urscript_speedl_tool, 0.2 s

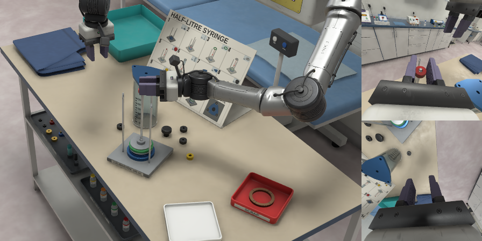R -204 868 1501, 0 100 0, -85 0 -52, 33. L -56 913 1402, -100 5 -3, -3 0 100, 24. Base. Camera 1191, 4 59 80, 100 -6 0

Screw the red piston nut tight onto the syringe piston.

speedl(in_tool([0.000, 0.000, 0.000, 0.00, 0.00, 0.00]), a=5) # right
rq_move(165) # right
speedl(in_tool([-0.140, -0.001, 0.008, 0.00, 0.00, 0.00]), a=5) # left
rq_move(220) # left
set_base([0.000, 0.000, 0.00])
